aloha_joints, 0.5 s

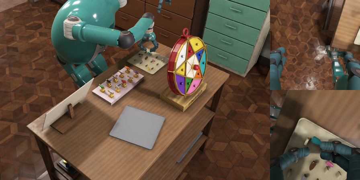R joints 121 26 -79 100 -90 84 -103, 402 101 29, 5 3 -100, 92 39 6, 19, tips 0 -19 129, 12 18 130, -12 18 130. L joints 114 115 -60 122 -62 103 -51, 362 379 211, 1 0 -100, 0 -100 0, 126, tips 0 75 145, 12 -74 147, -12 -74 147. Torso joints 364. Base. Camera 1063 -1255 1090, -35 64 -68, 87 50 2
[1.992, 2.000, -1.045, 2.124, -1.085, 1.794, -0.883, 1.00, 0.000, 0.075, 0.145, 0.012, -0.074, 0.147, -0.012, -0.074, 0.147, 2.111, 0.451, -1.384, 1.747, -1.573, 1.474, -1.794, 0.15, 0.000, -0.019, 0.129, 0.012, 0.018, 0.130, -0.012, 0.018, 0.130, 0.364, 0.000, 0.000, 0.000]

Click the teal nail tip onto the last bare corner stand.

[1.992, 2.000, -1.045, 2.124, -1.086, 1.794, -0.883, 1.00, 0.000, 0.075, 0.145, 0.012, -0.074, 0.147, -0.012, -0.074, 0.147, 2.093, 0.424, -1.370, 1.676, -1.538, 1.492, -2.573, 0.16, 0.000, -0.019, 0.130, 0.012, 0.018, 0.130, -0.012, 0.018, 0.131, 0.364, 0.000, 0.000, 0.000]
